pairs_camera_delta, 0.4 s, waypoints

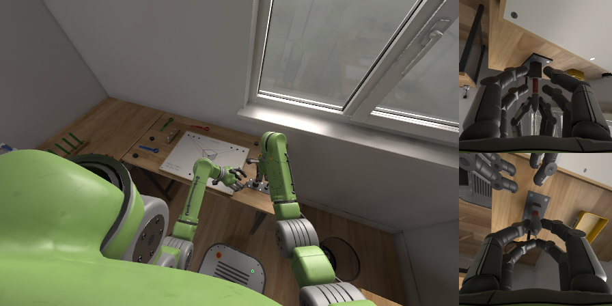R 162 113 779, 0 59 81, 5 -80 59, 11, tips 19 -13 146, 18 14 146, -18 5 142, -18 -5 142. L 69 143 799, 70 33 64, -16 -80 58, 24, tips 18 20 146, 18 -20 146, -18 -20 146, -18 20 146. Base. Camera 805, 0 -59 -81

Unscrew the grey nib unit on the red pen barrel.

R: position x=-6 y=-11 z=+8 rotation rx=-0.1 ry=-30.1 rz=-40.5 grip=-11 thumb thumb_x=+0 thumb_y=+31 thumb_z=-18 index index_x=+0 index_y=-43 index_z=-30 middle middle_x=+0 middle_y=-32 middle_z=-22 ring ring_x=+0 ring_y=+32 ring_z=-22 | L: position x=+0 y=+0 z=+0 grip=+1 thumb thumb_x=+0 thumb_y=+0 thumb_z=+0 index index_x=+0 index_y=+0 index_z=+0 middle middle_x=+0 middle_y=+0 middle_z=+0 ring ring_x=+0 ring_y=+0 ring_z=+0 | base forward=+0 left=+0 turn_left=+0.0
